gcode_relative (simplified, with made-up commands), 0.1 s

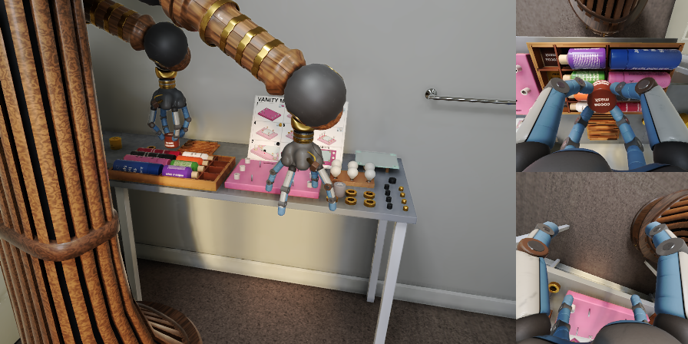R 410 -459 95, 0 0 -100, 0 100 0, 195, tips 0 -110 179, 109 0 179, 0 109 179, -109 0 179. L 454 121 170, 0 0 -100, -91 41 0, 52, tips 0 34 179, 35 0 178, -1 -37 179, -37 0 179. Base. Camera -580 -942 653, 77 50 -40, 55 -84 2

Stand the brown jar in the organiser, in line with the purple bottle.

T2 G91 G1 X0.6 Y-23.8 Z-0.1 A0.0 B0.0 C0.0 S37.0
